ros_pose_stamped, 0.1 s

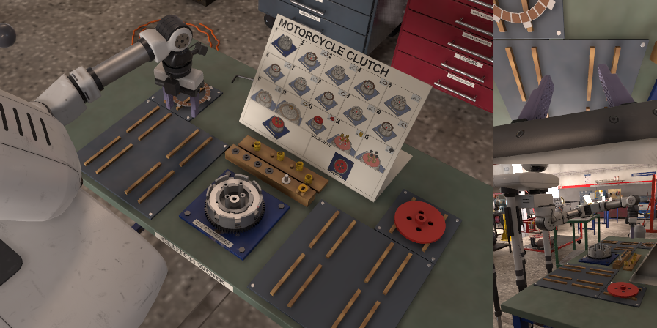R 722 268 84, -1 0 -100, 23 -97 0, 61. Base. Camera 34 -474 1026, 51 40 -76, 62 -79 0
pose: {position: {x: 0.7217, y: 0.2679, z: 0.0839}, orientation: {x: 0.993, y: 0.116, z: -0.004, w: 0.001}}
gripper: {position: 0.0611}
base: {forward: 0.0000, left: 0.0000, turn_left: 0.000}

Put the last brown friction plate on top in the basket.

pose: {position: {x: 0.7636, y: 0.3021, z: 0.0759}, orientation: {x: 0.985, y: 0.172, z: -0.005, w: -0.003}}
base: {forward: 0.0000, left: -0.0001, turn_left: 0.000}
